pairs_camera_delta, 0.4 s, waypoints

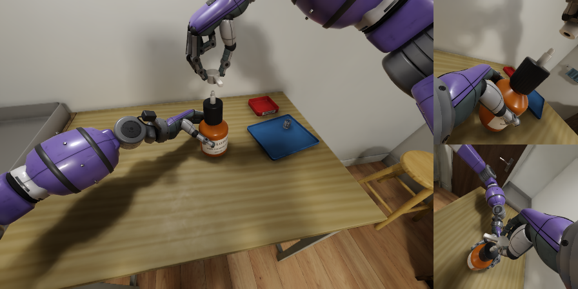R -11 -158 360, 0 66 75, -98 13 -12, 22, tips 15 26 124, 25 64 125, 6 63 126, -10 43 56. L -10 -40 499, 90 37 21, -15 74 -65, 78, tips 16 5 125, 21 -87 125, 5 -88 126, -13 -88 122. Base. Head -15 48. Camera 413, 0 -67 -74

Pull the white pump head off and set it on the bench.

R: position x=+38 y=+29 z=-26 rotation rx=-0.4 ry=+7.4 rz=+8.2 grip=-15 thumb thumb_x=+2 thumb_y=+23 thumb_z=-7 index index_x=-4 index_y=-11 index_z=-3 middle middle_x=+0 middle_y=-12 middle_z=-5 ring ring_x=+0 ring_y=+1 ring_z=+0 | L: position x=+0 y=+2 z=+2 rotation rx=-0.5 ry=+0.0 rz=+0.1 grip=-15 thumb thumb_x=-3 thumb_y=-28 thumb_z=+2 index index_x=-1 index_y=+20 index_z=-2 middle middle_x=+0 middle_y=+12 middle_z=-1 ring ring_x=+1 ring_y=+6 ring_z=+0
